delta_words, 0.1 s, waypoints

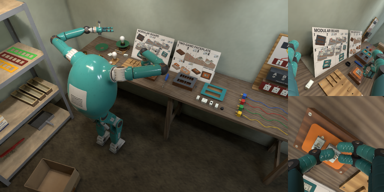R 28 1278 1504, 13 99 2, -98 13 -13, 4, tips 0 -11 130, 12 10 130, -12 10 131. L -313 1012 1811, 98 10 16, 18 -37 -91, 126, tips 0 75 145, 12 -74 147, -12 -74 147. Base. Camera 2171, 0 73 68, 100 0 0

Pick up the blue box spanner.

R right 2 up 31 near 2 tipaway 0 close 1t500501499i500500500m500500500 L right 35 down 20 near 24 tipnear 6 ccw 1 tipleft 8t500500501i500500500m500500500 B500500500
